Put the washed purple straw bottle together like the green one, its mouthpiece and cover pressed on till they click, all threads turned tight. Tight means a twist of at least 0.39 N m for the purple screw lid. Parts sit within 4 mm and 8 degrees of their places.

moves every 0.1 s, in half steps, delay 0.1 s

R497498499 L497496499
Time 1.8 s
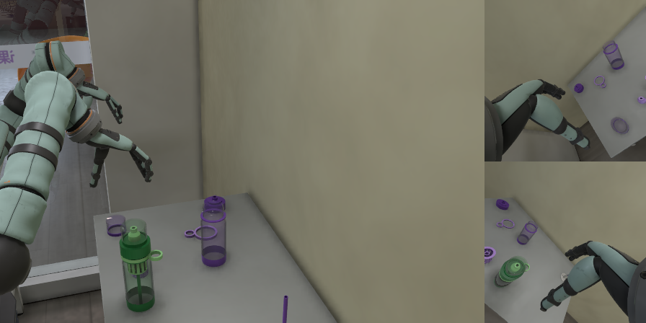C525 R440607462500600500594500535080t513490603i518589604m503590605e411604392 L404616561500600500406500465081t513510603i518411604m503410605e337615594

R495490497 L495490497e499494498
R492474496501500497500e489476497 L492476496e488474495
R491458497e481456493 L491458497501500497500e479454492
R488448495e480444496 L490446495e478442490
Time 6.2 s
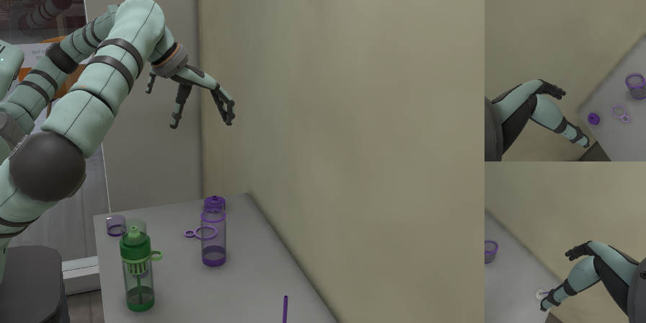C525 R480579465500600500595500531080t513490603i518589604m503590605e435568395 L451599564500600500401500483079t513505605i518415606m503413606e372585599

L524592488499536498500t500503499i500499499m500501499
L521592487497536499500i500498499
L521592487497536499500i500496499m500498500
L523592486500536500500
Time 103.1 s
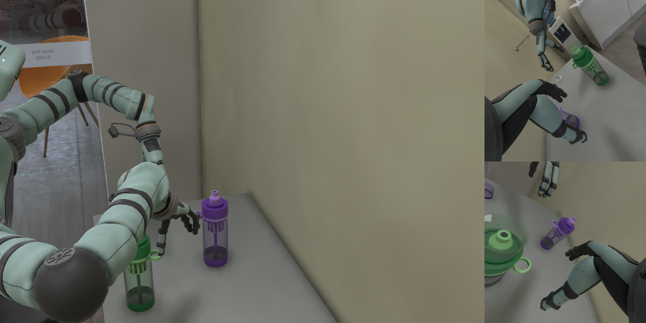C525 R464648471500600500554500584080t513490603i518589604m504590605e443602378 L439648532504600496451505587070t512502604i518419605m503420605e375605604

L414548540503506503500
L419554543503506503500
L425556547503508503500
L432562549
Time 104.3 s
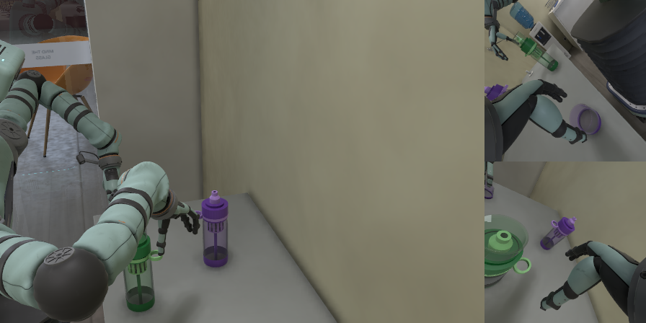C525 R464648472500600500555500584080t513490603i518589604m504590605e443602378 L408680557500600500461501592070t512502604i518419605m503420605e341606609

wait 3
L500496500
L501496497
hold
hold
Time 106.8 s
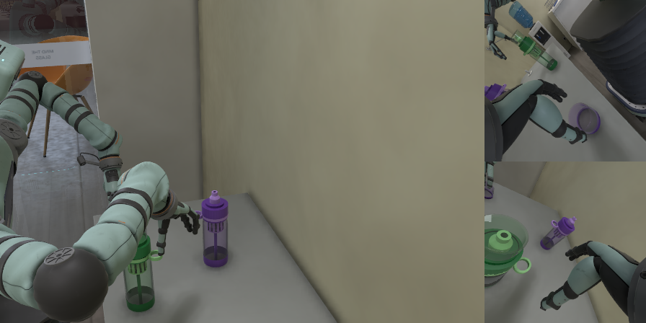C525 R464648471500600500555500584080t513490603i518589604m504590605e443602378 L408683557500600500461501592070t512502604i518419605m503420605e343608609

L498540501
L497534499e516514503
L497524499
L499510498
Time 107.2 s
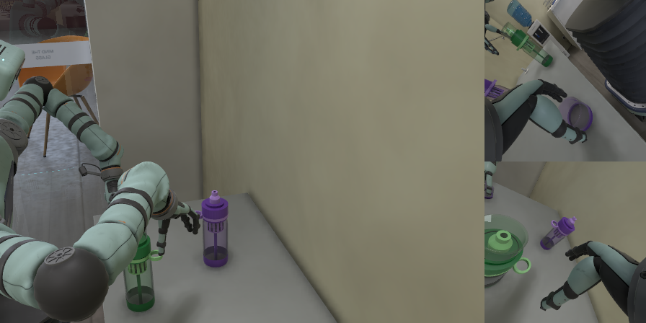C525 R464648472500600500555500584080t513490603i518589604m504590605e443602378 L408691557500600500461501592070t512502604i518419605m503420605e345611610

L497502499
hold
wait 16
Lt500494500i500505500m501505500
Lt500488500i500510500m501510500
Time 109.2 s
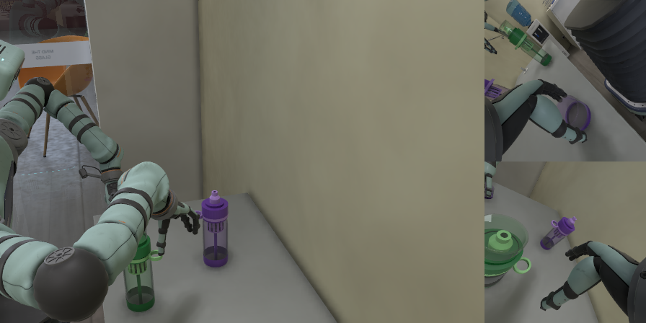C525 R464648471500600500555500584080t513490603i518589604m504590605e443602378 L408691557500600500461500592070t512502604i518420605m503420605e346611610

Lt500487500i500512500m500512500
Lt500487500i500512500m500512500
Lt500495500i500502500m500501500
Lt501484499i499507500m500502500
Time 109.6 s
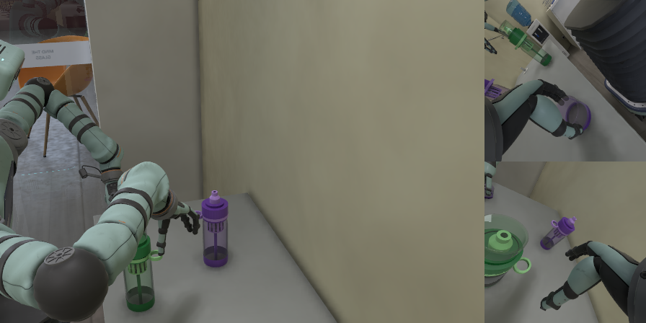C525 R464648471500600500555500584080t513490603i518589604m504590605e443602378 L408691557500600500461500592049t512493604i518431606m503431605e346611610

Lt502474496i499513499m500505499
Lt502473495i499516498m500508498
Lt502473494i500520497m500512498
Li500520496
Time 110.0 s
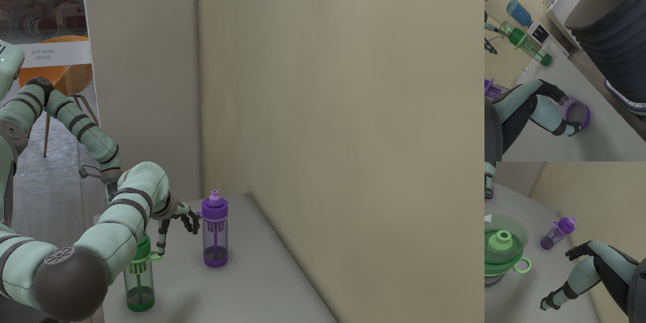C525 R464648471500600500555500584080t513490603i518589604m504590605e443602378 L408691557500600500461500592045t513488604i518431606m503430605e346611610

Lt502474494
Lt502473494
hold
hold
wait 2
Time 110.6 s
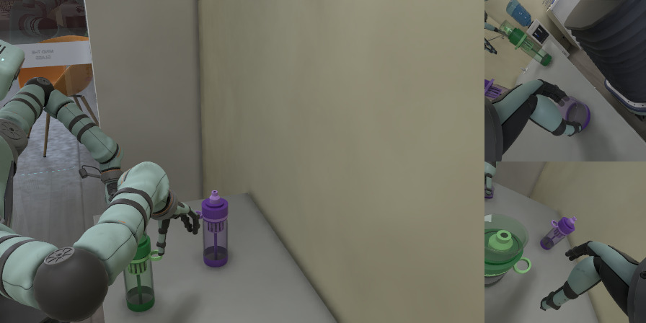C525 R464648471500600500555500584080t513490603i518589604m504590605e443602378 L408691557500600500461500592045t512489605i518432605m503432605e346611610

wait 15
L507466496
L516434491500498500500
L532420481500494500500
L546414473500494500500
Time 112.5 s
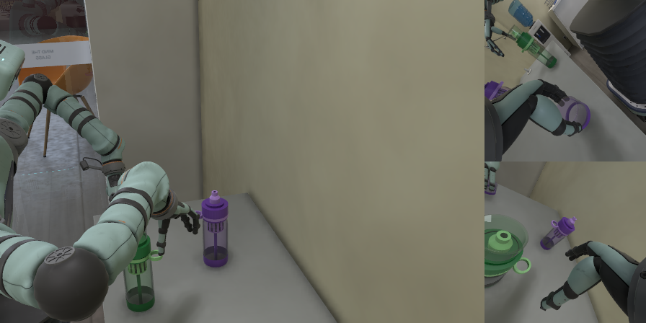C525 R464648472500600500555500584080t513490603i518589604m504590605e443602378 L412680555500600500459500591045t512489605i518432605m503432605e346608610

L557414469500494500500
L563418467500494500500
L565422466500494500500
L566424464500494500500
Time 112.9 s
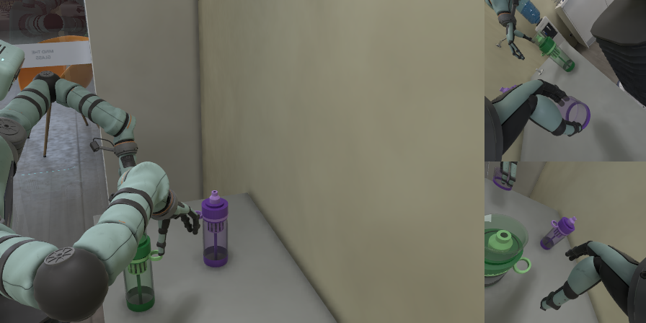C525 R464648472500600500555500584080t513490603i518589604m504590605e443602378 L426663549500600500455500589045t512489605i518432605m503432605e357607609

L570426463499494498500
L572430462499494498500e577482479
L574434462499494498500e579480472
L575436459499494498500
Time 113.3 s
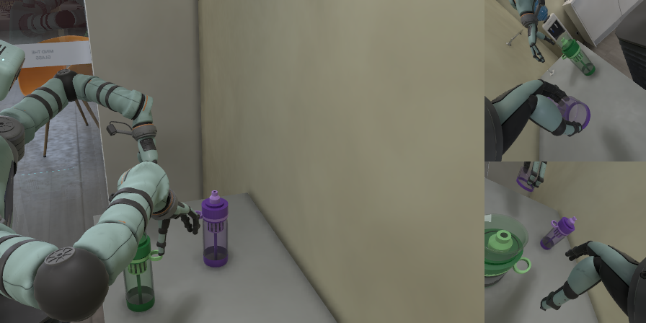C525 R464648471500600500555500584080t513490603i518589604m504590605e443602378 L442647541500600500451500587045t512489605i518432605m503432605e374603605

L579442458501494497500
L581446457501494497500
L583454457499492498500
L585462456499492498500
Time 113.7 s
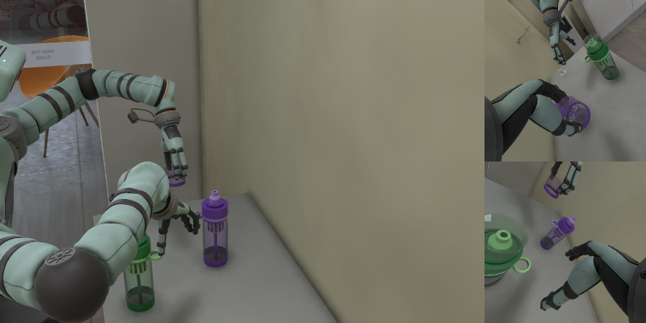C525 R464648471500600500555500584080t513490603i518589604m504590605e443602378 L460636532499600500447500585045t512489605i518432605m503432605e391600595

L587474457499494498500
L583488458499494498500
L565502466
L544510480501496497500
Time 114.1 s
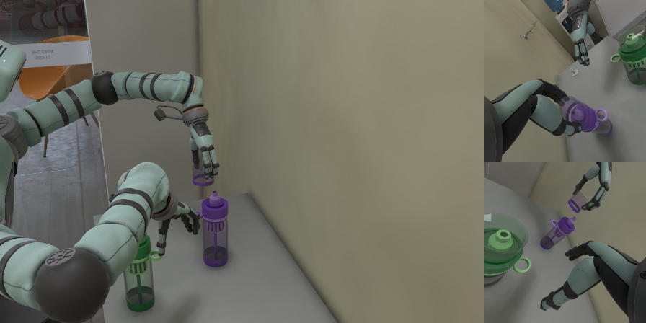C525 R465648471500600500555500584080t513490603i518589604m504590605e443602378 L478633523499600500444499583045t512489605i518432605m503432605e406600581

L522508491
L508504498
L500500500
L498498501499500498500
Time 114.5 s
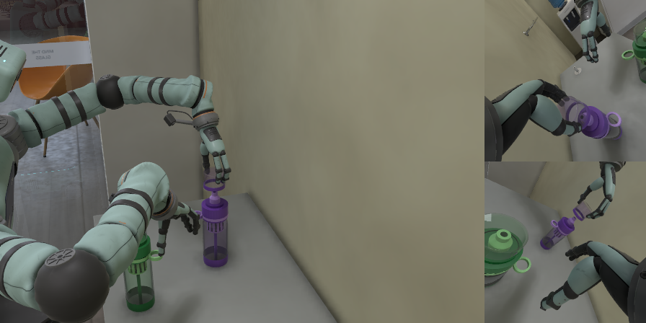C525 R464648471500600500555500584080t513490603i518589604m504590605e443602378 L482634521500600500443499582045t512489605i518432605m503432605e408600578

hold
hold
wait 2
L495498504
Lt503472493i498517497m501510498
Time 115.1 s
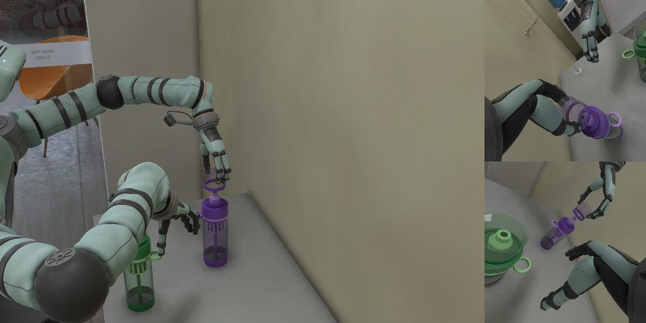C525 R464648471500600500555500584080t513490603i518589604m504590605e443602378 L481634521500600500443500582045t512489605i518432605m503432605e408601579

R498496501
hold
hold
hold
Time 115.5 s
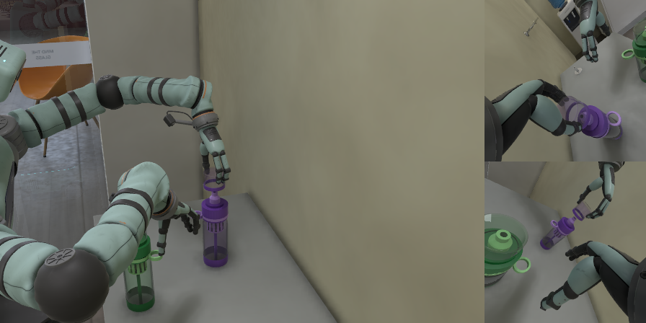C525 R464648471500600500555500584080t513490603i518589604m504590605e443602378 L481635521500600500443500582044t513489605i517432605m504432605e408601579

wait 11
Lt501472493
hold
hold
hold
hold
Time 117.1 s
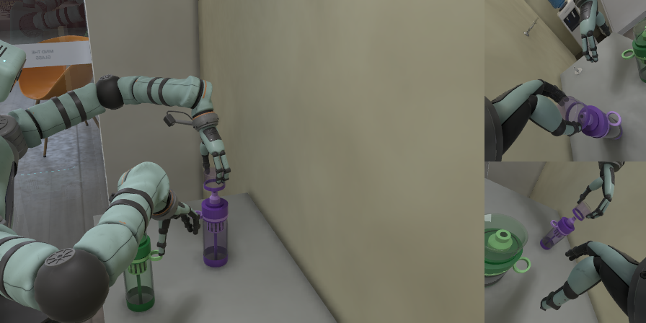C525 R464648471500600500555500584080t513490603i518589604m504590605e443602378 L481635521500600500443500582044t512489605i517432605m504432605e408601579

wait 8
L496510499
L496522499
L497526499
L498528501e504510499
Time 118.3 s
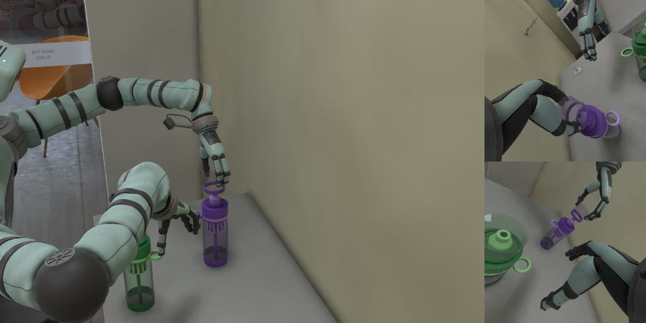C525 R464648471500600500555500584080t513490603i518589604m504590605e443602378 L481638521500600500443500582045t512489605i517432605m504432605e408603580

L496526501
L496520499
L496514499
L498508501
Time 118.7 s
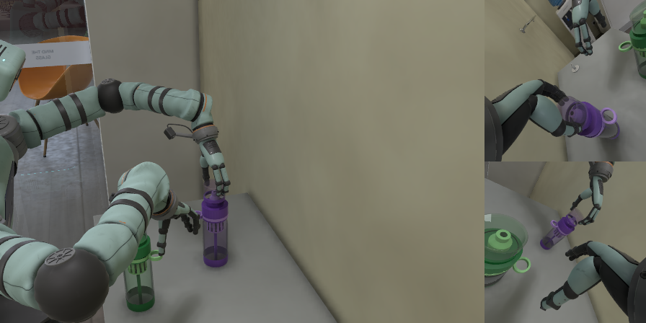C525 R464648471500600500555500584080t513490603i518589604m504590605e443602378 L481644521500600500443500582047t512490604i517432605m504431605e408604580

L498506501
L498506501
L496504501
hold
